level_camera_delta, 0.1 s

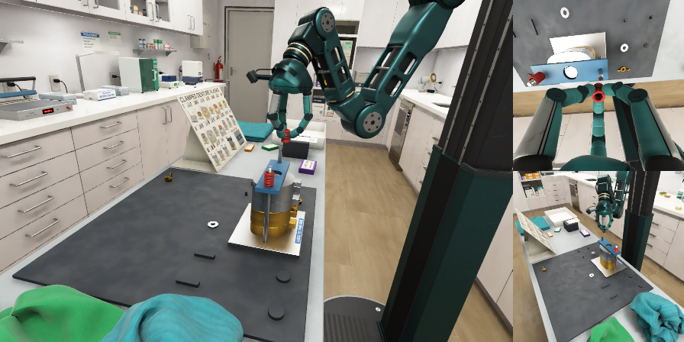R 79 163 655, 1 100 -1, 75 0 66, 14, tips 0 -15 151, 13 8 152, -13 8 151. Base. Camera 1287, 2 38 93, 100 -5 0

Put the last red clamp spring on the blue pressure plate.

R498501502501500501486t500521488i472483479m525486483 B500500500
